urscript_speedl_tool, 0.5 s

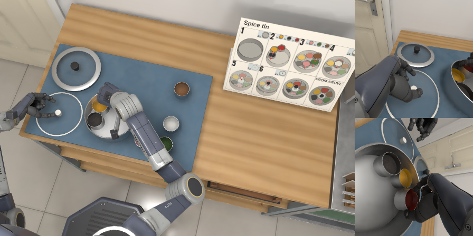R -223 1134 458, 15 91 39, -94 0 35, 34, tips 15 13 125, 15 80 125, 6 45 63, -10 43 56, -22 42 51. L -447 1129 423, 69 72 8, 12 0 -99, 22, tips 15 -21 125, 15 -73 126, 6 -43 75, -9 -40 66, -22 -39 60. Base. Camera 1212, 0 95 32, 100 0 0

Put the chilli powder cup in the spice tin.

speedl(in_tool([0.013, 0.002, 0.033, 0.00, 0.00, 0.00]), a=5) # right
rq_move(154) # right
set_thumb([-0.001, -0.029, 0.002]) # right
set_index([-0.002, 0.028, 0.002]) # right
set_middle([0.000, 0.000, 0.000]) # right
set_ring([0.000, 0.000, 0.000]) # right
set_little([0.000, 0.000, 0.000]) # right
speedl(in_tool([0.000, 0.000, 0.000, 0.00, 0.00, 0.00]), a=5) # left
rq_move(199) # left
set_thumb([0.000, 0.000, 0.000]) # left
set_index([0.000, 0.000, 0.000]) # left
set_middle([0.000, 0.000, 0.000]) # left
set_ring([0.000, 0.000, 0.000]) # left
set_little([0.000, 0.000, 0.000]) # left
set_base([0.000, 0.000, 0.000])
